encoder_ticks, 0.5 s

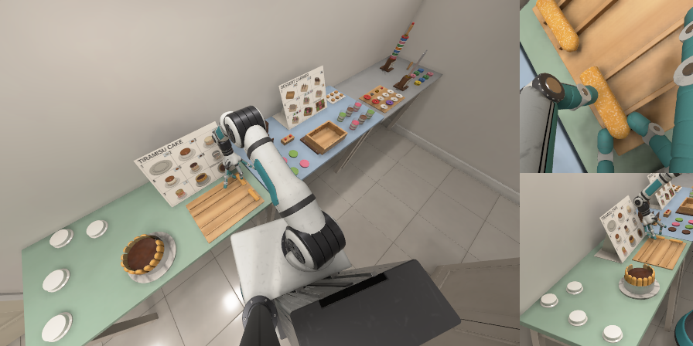R joints -14 65 75 -2 72 -3, 543 115 39, -50 -17 -85, 80 27 -53, 43, tips 0 -28 144, 103 -34 138, 19 24 145, -19 24 146, -101 -33 139. Torso joints 756. Base. Camera 10 166 888, 51 -17 -84, -31 -95 0
1884,2788,2897,2023,2871,2014,43,0,-28,144,103,-34,138,19,24,145,-19,24,146,-101,-33,139,756,0,0,2048

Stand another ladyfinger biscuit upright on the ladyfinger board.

1832,2630,3115,2028,2657,2020,39,0,-27,144,99,-32,140,17,23,145,-16,22,145,-102,-33,138,756,0,0,2048
